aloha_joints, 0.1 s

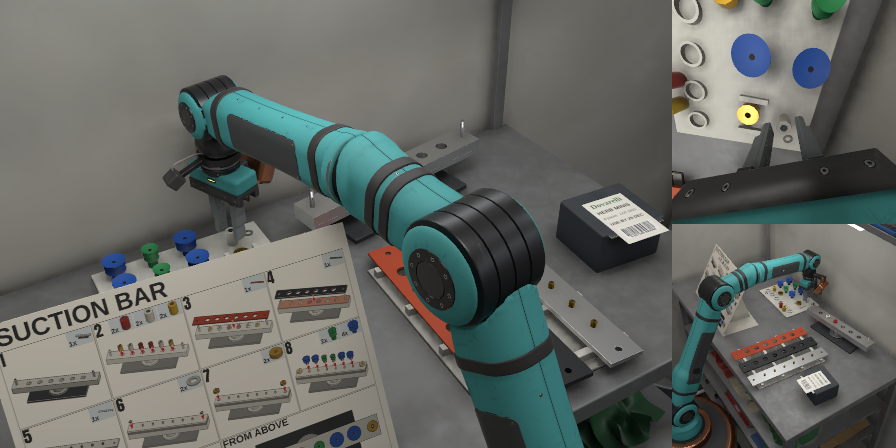R joints 3 22 77 0 81 75, 881 -40 41, 0 0 -100, 98 21 0, 31. Base. Camera -109 515 849, 64 -50 -59, -64 -76 -4
[0.048, 0.392, 1.339, 0.000, 1.408, 1.314, 0.28, 0.000, 0.000, 0.000]

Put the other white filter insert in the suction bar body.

[0.048, 0.392, 1.340, 0.001, 1.409, 1.315, 0.00, 0.000, 0.000, 0.000]
